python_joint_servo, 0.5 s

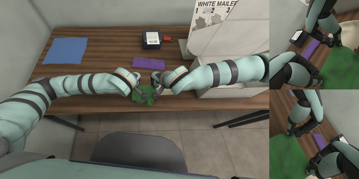R joints 82 50 -91 126 55 -75 105, 414 -53 86, -1 0 -100, 89 45 -1, 0, tips 13 33 105, 18 43 106, 3 41 106. L joints 53 34 -61 126 61 -116 110, 403 34 87, 0 0 -100, -97 23 0, 0, tips 13 -33 106, 18 -44 105, 3 -43 107. Torso joints 240. Base. Head 6 54. Camera 130 7 566, 47 6 -88, 10 -100 -1
right.servo_j([1.426, 0.874, -1.595, 2.208, 0.954, -1.316, 1.835])
right.gripper.move(0.000)
right.move_thumb(0.013, 0.033, 0.105)
right.move_index(0.018, 0.043, 0.106)
right.move_middle(0.003, 0.041, 0.106)
left.servo_j([0.918, 0.599, -1.068, 2.198, 1.059, -2.020, 1.918])
left.gripper.move(0.000)
left.move_thumb(0.013, -0.033, 0.106)
left.move_index(0.018, -0.044, 0.105)
left.move_middle(0.003, -0.043, 0.107)
torso.move(0.240)
base.move(0.000, 0.000, 0.000)
head.move(0.098, 0.949)

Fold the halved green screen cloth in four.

right.servo_j([1.390, 0.825, -1.607, 2.043, 0.895, -1.190, 1.733])
right.move_thumb(0.018, 0.069, 0.083)
right.move_index(0.015, 0.018, 0.092)
right.move_middle(0.005, 0.027, 0.098)
left.servo_j([0.907, 0.611, -1.080, 2.058, 0.937, -1.806, 1.762])
left.move_thumb(0.018, -0.072, 0.083)
left.move_index(0.015, -0.023, 0.093)
left.move_middle(0.005, -0.027, 0.098)
torso.move(0.239)
